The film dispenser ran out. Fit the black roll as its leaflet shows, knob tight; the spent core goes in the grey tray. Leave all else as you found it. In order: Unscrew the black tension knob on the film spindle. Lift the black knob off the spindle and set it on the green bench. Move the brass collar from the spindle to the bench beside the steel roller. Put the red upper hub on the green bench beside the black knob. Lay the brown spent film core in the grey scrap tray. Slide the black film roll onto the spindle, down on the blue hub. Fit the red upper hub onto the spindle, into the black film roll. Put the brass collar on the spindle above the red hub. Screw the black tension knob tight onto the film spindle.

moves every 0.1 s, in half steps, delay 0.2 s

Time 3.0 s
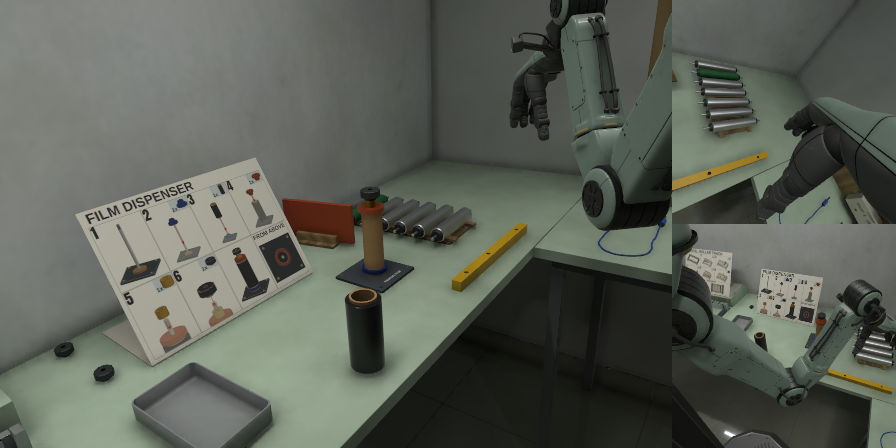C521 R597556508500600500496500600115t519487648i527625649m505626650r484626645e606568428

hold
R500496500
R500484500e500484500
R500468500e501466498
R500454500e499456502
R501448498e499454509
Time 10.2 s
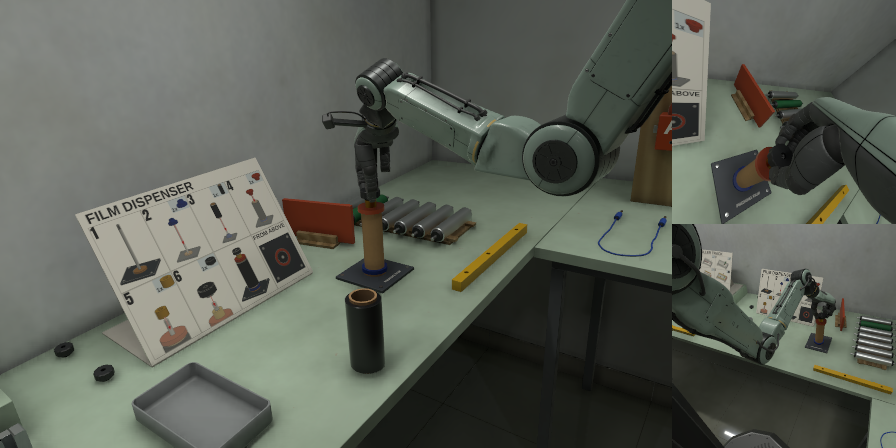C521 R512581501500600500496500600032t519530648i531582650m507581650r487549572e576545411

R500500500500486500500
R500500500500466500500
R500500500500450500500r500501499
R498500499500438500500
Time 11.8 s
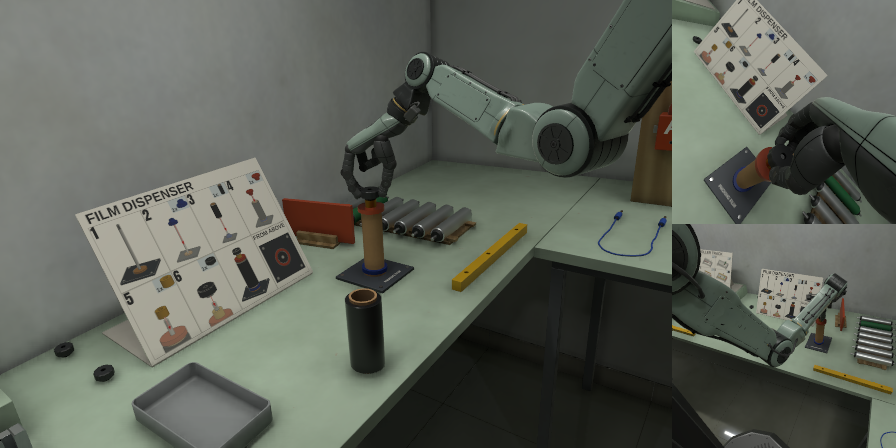C521 R512581501500600500406500534032t519530648i531581650m507580650r486551568e584543423

Rt502529491i497485495
R501500498501498498500t501514497i499493499m500493498
R500500500t500499500i501500500m500499500
R493502503497502493500i501500500m500501500
R488504504494506487500i500501500
R484506506495506482500t500501500m500501500
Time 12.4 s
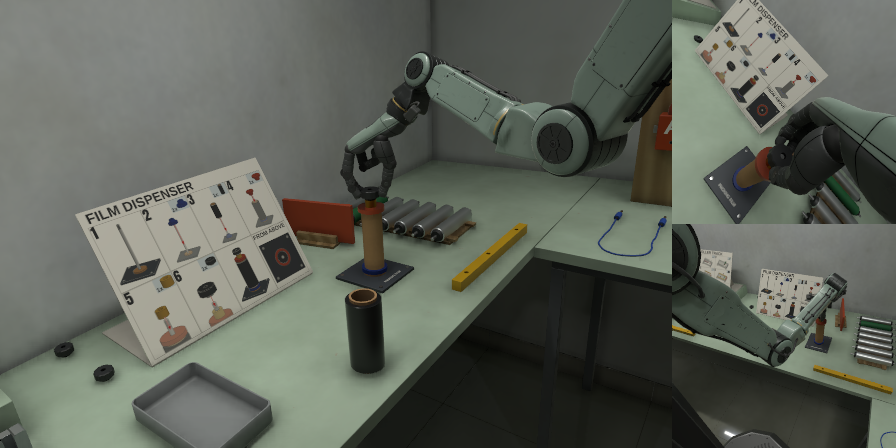C521 R512581501500600500406500533034t519529649i532582651m508581651r486551568e583543423

R483506508495504482500t500501500i499502500m500502500
R487506513494504484500t500499499i500506500m500506500r500499501
R488506518494504487500t500498499i499508500m500508500r500498506
R485504526497502493500t500497499i499510500m500510500r500499506
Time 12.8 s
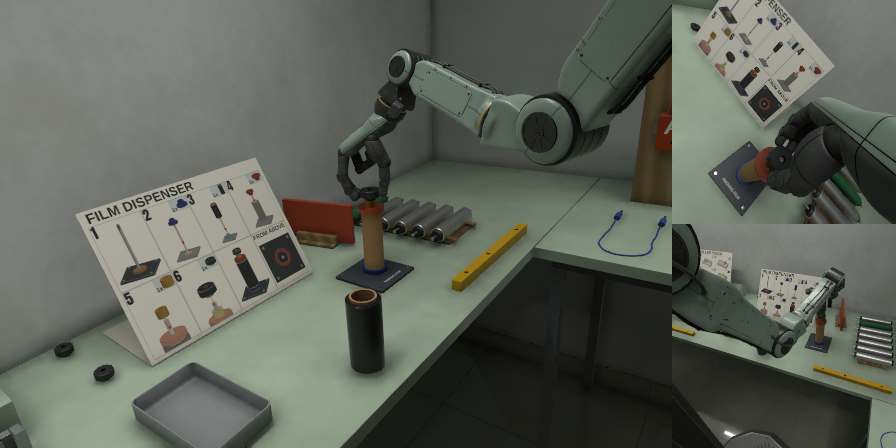C521 R510582502512599495408513536042t519522649i532583650m508582650r486551568e578539427

R483502529499504497500t500499499r500499507
R480500527r500499506
R473500523502504501500t500506500r500499505
R470498513t502510500m501501499
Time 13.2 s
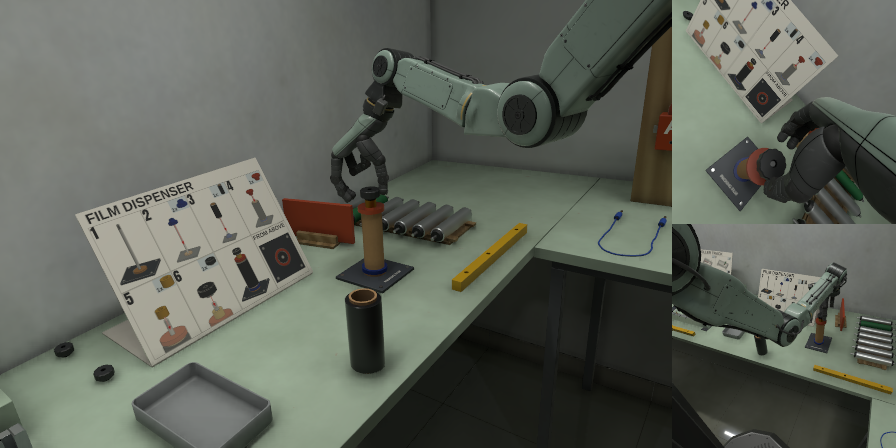C521 R508583506519598492410520538061t519512648i531592650m508592650r487550573e573533433

R469498503502504501500t504512501
R470498495502506501500t507512501
R472498484t510510501
R478502476499504502500t513507501
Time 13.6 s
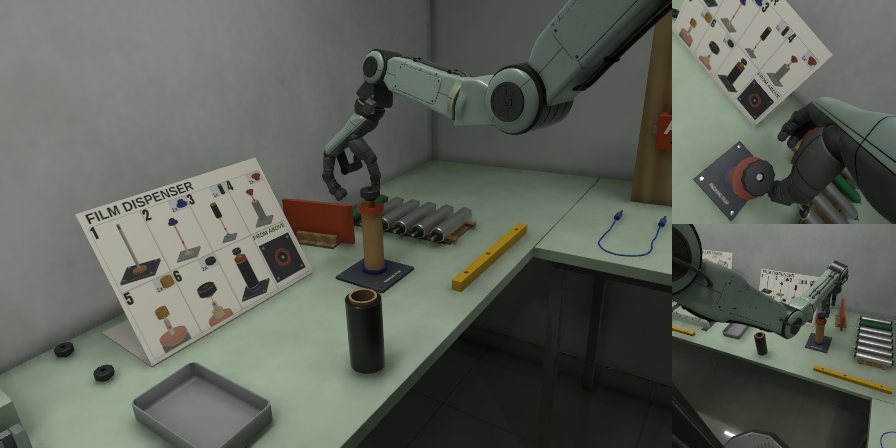C521 R503583511519598492411520541063t512513648i531594650m508595650r487549579e570529436

R487504470499506502500t514501501
R496506466500508500500t514495501
R505504470t510490501
R514504476500504500500t504488501
